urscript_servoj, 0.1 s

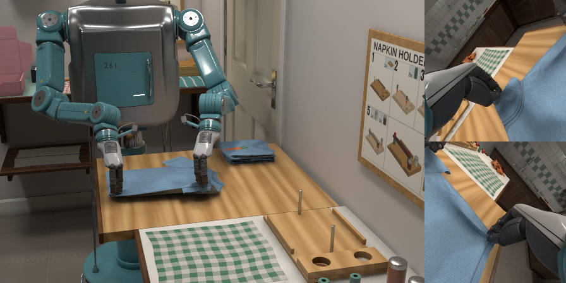R joints 47 3 -51 71 6 -66 43, 588 -13 37, 7 1 -100, 99 12 7, 0, tips 15 39 125, 22 50 126, 4 49 125. L joints 39 20 -22 80 27 -65 3, 613 227 65, 6 -1 -100, -97 24 -6, 0, tips 13 -47 121, 20 -54 125, 3 -54 124. Torso joints 346. Base. Camera 2045 106 684, -94 10 -33, 11 99 -1
servoj([0.8281, 0.0519, -0.8903, 1.2441, 0.1096, -1.1582, 0.7564]) # right
rq_move(255) # right
set_thumb([0.015, 0.039, 0.125]) # right
set_index([0.022, 0.050, 0.126]) # right
set_middle([0.004, 0.049, 0.125]) # right
servoj([0.6861, 0.3566, -0.3793, 1.3960, 0.4740, -1.1316, 0.0604]) # left
rq_move(255) # left
set_thumb([0.013, -0.047, 0.121]) # left
set_index([0.020, -0.054, 0.125]) # left
set_middle([0.003, -0.054, 0.124]) # left
set_torso([0.346])
set_base([0.000, 0.000, 0.0000])

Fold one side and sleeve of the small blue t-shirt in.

servoj([0.8097, 0.0675, -0.8935, 1.2864, 0.0885, -1.1624, 0.7702]) # right
set_thumb([0.020, 0.077, 0.105]) # right
set_index([0.018, 0.025, 0.113]) # right
set_middle([0.005, 0.039, 0.119]) # right
servoj([0.6524, 0.3593, -0.3689, 1.4820, 0.4187, -1.1734, 0.1403]) # left
set_thumb([0.019, -0.070, 0.108]) # left
set_index([0.020, -0.035, 0.115]) # left
set_middle([0.004, -0.044, 0.119]) # left
set_base([0.000, 0.000, 0.0002])
